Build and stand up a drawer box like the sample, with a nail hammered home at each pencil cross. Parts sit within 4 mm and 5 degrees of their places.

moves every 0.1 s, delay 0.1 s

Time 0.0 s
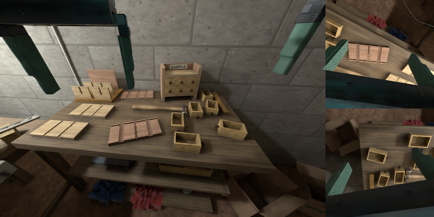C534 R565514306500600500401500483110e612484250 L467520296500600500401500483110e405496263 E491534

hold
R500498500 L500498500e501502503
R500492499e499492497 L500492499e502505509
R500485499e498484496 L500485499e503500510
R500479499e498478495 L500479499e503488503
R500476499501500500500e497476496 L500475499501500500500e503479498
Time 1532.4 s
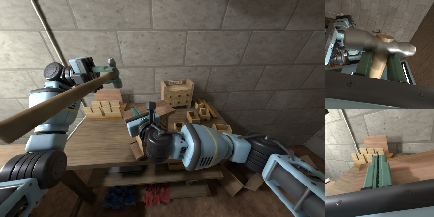C534 R465565349448504585585500552001e570573303 L457530344599494485495400502025e413575289 E496535

hold
R500502499499500500500
R500503499
hold
R499502500
R499502500
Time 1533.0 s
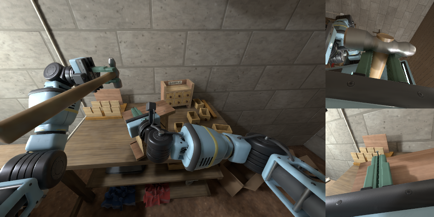C534 R465566349448504585585500552001e570574303 L457530344599494485495400502025e413575289 E496535

R500502499
hold
hold
R500502500 L507507499
R500503500 L513515498
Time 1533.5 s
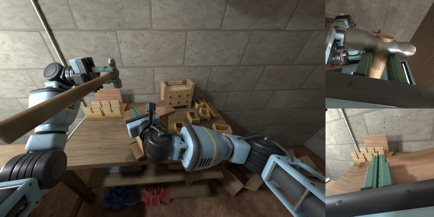C534 R465566349448504585585500552001e570574303 L458531344599495485495400502025e413576289 E496535

L518521497
L518522497
L515519498
L511513498
L507507499
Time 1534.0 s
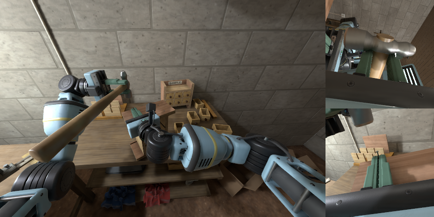C534 R465566349448503585585500552001e570574303 L467541343599494484495400502025e417585286 E496535

hold
hold
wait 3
L499498500
hold
hold
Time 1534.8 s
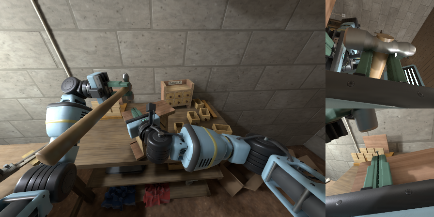C534 R465566349448503585585500552001e570574303 L467542343599494484495400502025e417585286 E496535

hold
L503497500
L505496500499499500500
L504496500
L501497500
L500489500
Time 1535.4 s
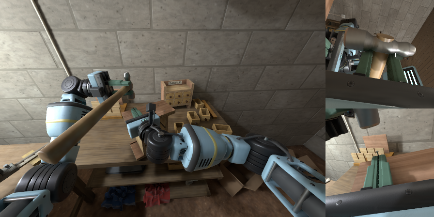C534 R465566349448503585585500552001e570574303 L468540343599495485495400502025e418585287 E496535

L500488500
L500524500
L500556501500500500500
L500514501
L500456500
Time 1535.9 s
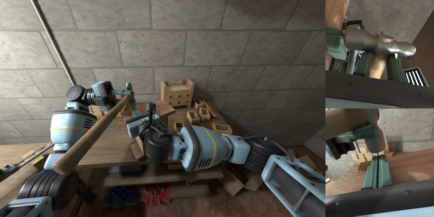C534 R465566349448503585585500552001e570574302 L468549343599494485494400502025e419590284 E496535

R501503499 L501485499
L501542500
L499527501
L499474500
L501468500
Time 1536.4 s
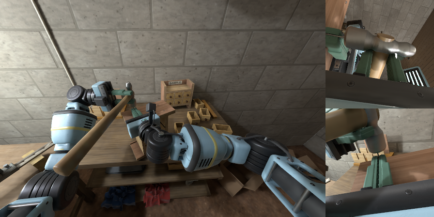C534 R465566349448503585585500552001e570574302 L468545342599495485495400502025e419588285 E496535

L501486500
hold
L499499500
hold
L500480499
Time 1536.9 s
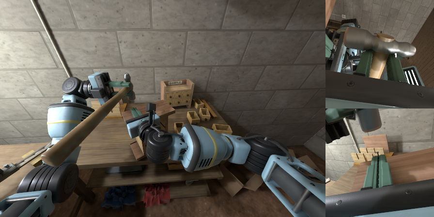C534 R465566349448503585585500552001e570574303 L468541343599495485495400502025e419586286 E496535

L500445499499500502500
L500469499e495477509
L500551500e495527485
L499601502
L498524501
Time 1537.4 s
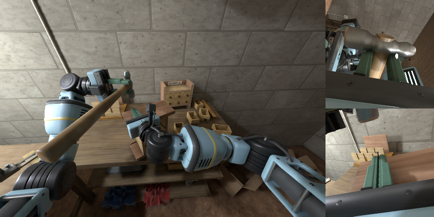C534 R465566349448503585585500552002e570575303 L468552343599496485496400503025e418591283 E496534

L500420499
L502430499
L501529499
L499596503
L498547502
